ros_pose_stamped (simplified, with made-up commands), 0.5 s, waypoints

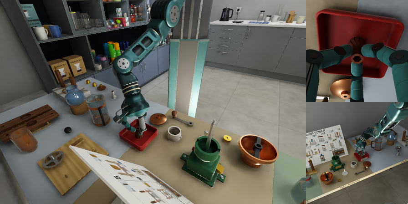R 486 -200 43, 0 0 -100, -76 -65 0, 17, tips 0 -17 153, 14 8 152, -15 8 152. Base. Camera 873 -66 447, -81 -15 -56, -16 99 -3
pose: {position: {x: 0.4860, y: -0.2003, z: 0.0435}, orientation: {x: -0.908, y: 0.420, z: -0.002, w: 0.002}}
gripper: {position: 0.0168}
thumb: {thumb_x: 0.0000, thumb_y: -0.0165, thumb_z: 0.1526}
index: {index_x: 0.0145, index_y: 0.0084, index_z: 0.1523}
middle: {middle_x: -0.0146, middle_y: 0.0084, middle_z: 0.1522}
base: {forward: 0.0000, left: 0.0000, turn_left: 0.000}

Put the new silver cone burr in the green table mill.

pose: {position: {x: 0.4853, y: -0.2011, z: 0.0549}, orientation: {x: -0.908, y: 0.420, z: 0.002, w: 0.000}}
gripper: {position: 0.0308}
thumb: {thumb_x: 0.0000, thumb_y: -0.0230, thumb_z: 0.1526}
index: {index_x: 0.0200, index_y: 0.0114, index_z: 0.1523}
middle: {middle_x: -0.0201, middle_y: 0.0119, middle_z: 0.1522}
base: {forward: 0.0003, left: 0.0000, turn_left: 0.000}
